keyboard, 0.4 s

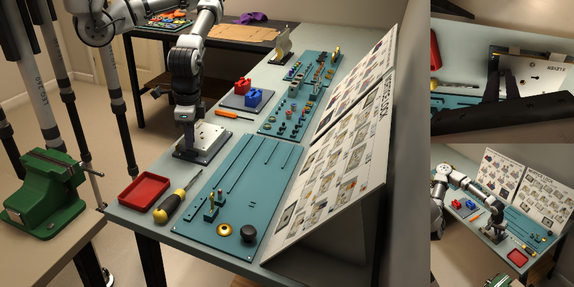R -77 487 737, 0 100 0, 9 0 100, 13. Camera 529, -1 56 83, 100 2 0

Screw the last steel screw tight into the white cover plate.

> q50
